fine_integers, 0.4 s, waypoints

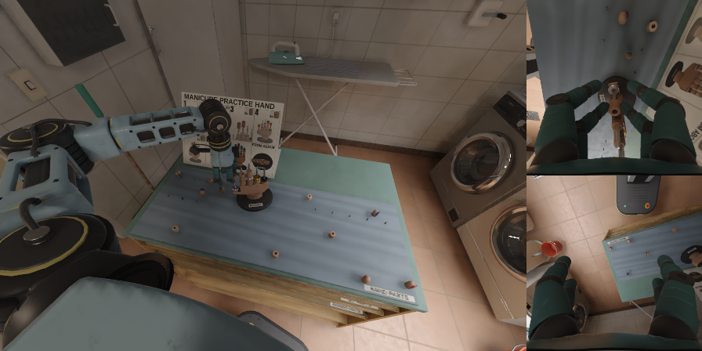R 333 -240 456, 0 0 -100, 0 100 0, 112, tips 19 -66 131, 19 66 131, -19 66 131, -19 -66 131. L 430 340 152, 1 1 -100, 89 45 1, 32, tips 19 24 131, 19 -24 131, -19 -14 133, -19 16 133. Base. Head 29 49. Camera 121 38 632, 58 31 -75, 48 -88 0
33342,-24039,45596,0,-31397,-7,11170,1858,-6586,13115,1857,6572,13120,-1857,6572,13120,-1857,-6571,13121,43040,34012,15174,16482,26665,174,3236,1857,2436,13124,1857,-2420,13131,-1857,-1415,13284,-1857,1589,13344,0,0,0,4987,8525

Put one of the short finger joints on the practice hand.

33349,-24049,45592,0,-31395,-26,11170,1858,-6583,13116,1857,6567,13123,-1857,6567,13123,-1857,-6567,13123,42980,34062,13350,16446,26613,334,3263,1857,2434,13127,1857,-2479,13134,-1857,-407,12911,-1857,658,13078,-10,-5,3,4983,8525
